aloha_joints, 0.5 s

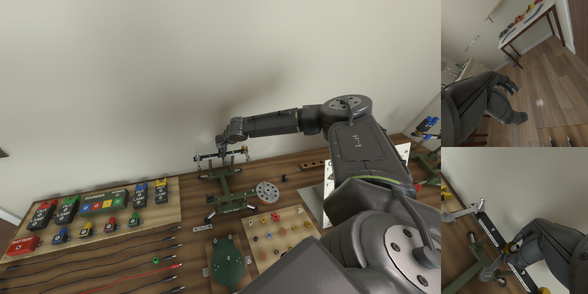R joints 94 58 -119 95 57 -38 57, 580 -313 1018, -2 0 -100, 100 1 -2, 12, tips 13 22 104, 12 55 105, 6 37 54, -8 34 49, -18 34 44. L joints 108 71 -126 61 66 -74 91, 469 685 1109, -1 0 -100, 8 -100 0, 44, tips 12 -11 105, 20 -67 105, 6 -68 105, -8 -34 55, -18 -33 50. Torso joints 865. Base. Head -30 43. Camera 126 -41 1540, 63 -37 -68, -51 -86 0
[1.892, 1.238, -2.203, 1.064, 1.157, -1.298, 1.586, 0.55, 0.012, -0.011, 0.105, 0.020, -0.067, 0.105, 0.006, -0.068, 0.105, -0.008, -0.034, 0.055, -0.018, -0.033, 0.050, 1.647, 1.016, -2.085, 1.655, 0.997, -0.668, 0.998, 0.14, 0.013, 0.022, 0.104, 0.012, 0.055, 0.105, 0.006, 0.037, 0.054, -0.008, 0.034, 0.049, -0.018, 0.034, 0.044, 0.865, 0.000, 0.000, 0.000, -0.531, 0.752]

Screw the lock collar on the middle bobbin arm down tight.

[1.888, 1.236, -2.203, 1.060, 1.159, -1.295, 1.585, 0.55, 0.012, -0.011, 0.105, 0.020, -0.067, 0.105, 0.006, -0.068, 0.105, -0.008, -0.034, 0.055, -0.018, -0.033, 0.050, 1.575, 0.915, -1.987, 1.675, 0.818, -1.101, 1.637, 0.00, 0.018, 0.046, 0.095, 0.016, 0.032, 0.096, 0.006, 0.038, 0.053, -0.008, 0.035, 0.047, -0.018, 0.034, 0.043, 0.866, 0.000, 0.000, 0.000, -0.530, 0.752]
